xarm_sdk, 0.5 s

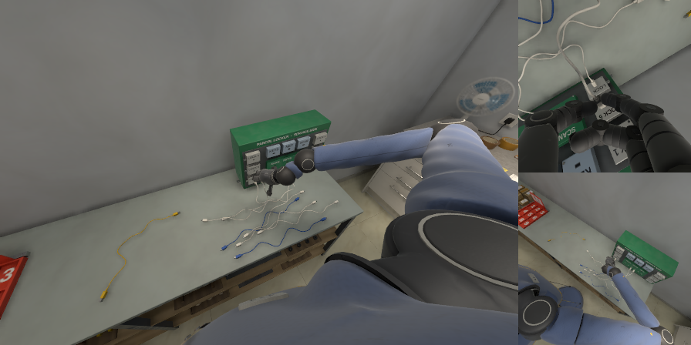R 675 -285 233, 68 11 -73, 35 82 45, 0, tips 0 -23 168, 15 3 172, -15 -25 119. Base. Head -24 47. Camera 127 -42 926, 62 -27 -73, -40 -92 0
arm.set_servo_cartesian([674.9, -285.4, 232.7, 148.1, 31.3, 139.3])
arm.set_gripper_position(0)
arm.move_thumb(0.0, -22.9, 168.1)
arm.move_index(15.2, 2.6, 172.2)
arm.move_middle(-15.2, -25.4, 119.2)
base.move(0.0, 0.0, 0.0)
head.move(-23.6, 46.9)

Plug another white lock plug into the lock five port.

arm.set_servo_cartesian([739.3, -293.1, 195.2, 149.1, 31.1, 137.1])
arm.move_thumb(0.0, -13.4, 164.0)
arm.move_index(15.2, -12.6, 163.3)
arm.move_middle(-15.2, -25.4, 119.4)
base.move(-0.1, -0.1, -0.1)
